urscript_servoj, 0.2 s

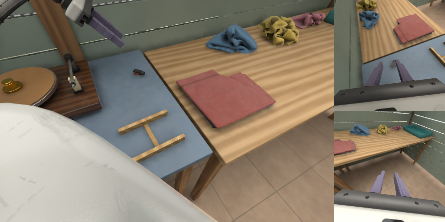R joints 56 100 -55 94 -52 45 -40, 514 -511 171, 75 31 -58, 38 -92 0, 34. L joints 51 86 -34 79 -66 79 -50, 495 512 161, 50 -40 -76, -66 -75 -4, 48. Torso joints 277. Base. Head 35 50. Camera 133 44 422, 53 37 -77, 57 -82 0
servoj([0.9776, 1.7516, -0.9554, 1.6409, -0.9151, 0.7816, -0.6995]) # right
rq_move(188) # right
servoj([0.8934, 1.5087, -0.5936, 1.3803, -1.1579, 1.3715, -0.8771]) # left
rq_move(160) # left
set_torso([0.277])
set_base([0.000, 0.000, 0.0000])
set_head([0.6119, 0.8734])

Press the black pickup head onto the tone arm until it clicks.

servoj([0.9815, 1.3559, -0.5758, 1.2427, -1.2483, 1.5455, -1.0152]) # left
set_base([0.000, 0.000, -0.0001])
set_head([0.6097, 0.8734])
